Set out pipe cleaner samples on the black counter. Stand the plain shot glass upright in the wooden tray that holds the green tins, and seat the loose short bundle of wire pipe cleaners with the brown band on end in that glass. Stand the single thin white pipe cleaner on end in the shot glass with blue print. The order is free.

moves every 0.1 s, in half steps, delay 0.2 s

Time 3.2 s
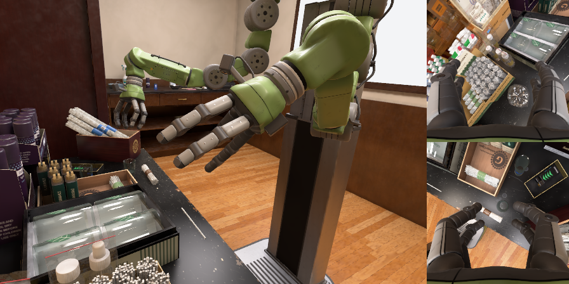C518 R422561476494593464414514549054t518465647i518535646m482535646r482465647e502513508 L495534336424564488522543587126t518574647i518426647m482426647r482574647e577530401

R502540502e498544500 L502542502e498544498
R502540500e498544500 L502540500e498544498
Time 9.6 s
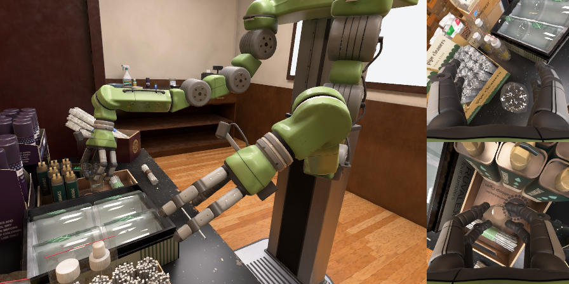C518 R411591427494593463414514549025t519479646i518520645m482521646r482481645e485527485 L495558336424564488522543587126t518574647i518426647m482426647r482574647e577557401

R502510502
R502520502
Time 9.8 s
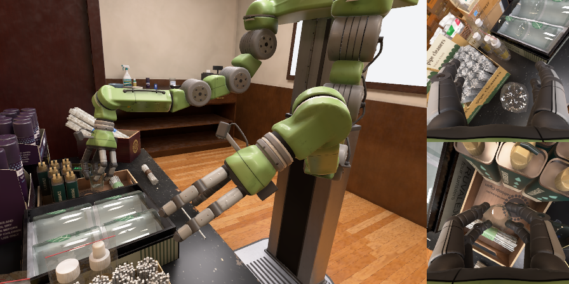C518 R411591427494593463414514549025t519479646i518520645m482521646r482481645e485527485 L495558336424564488522543587126t518574647i518426647m482426647r482574647e577557401

R502524502i501492498m501489496r501508498
R502522502
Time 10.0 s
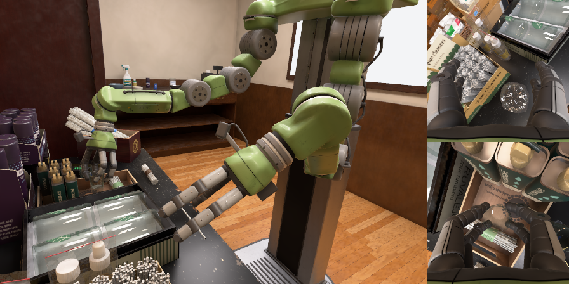C518 R411593427494593463414514549025t519479646i518520645m482521646r482481645e485527485 L495558336424564488522543587126t518574647i518426647m482426647r482574647e577557401

R502518502
R502512502
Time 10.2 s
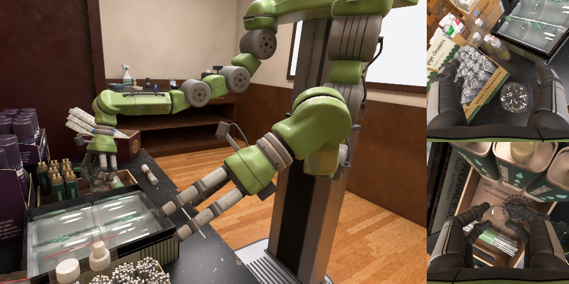C518 R411595427494593463414514548025t519479646i518520645m482521645r482481645e484527485 L495558336424564488522543587126t518574647i518426647m482426647r482574647e577557401

hold
hold
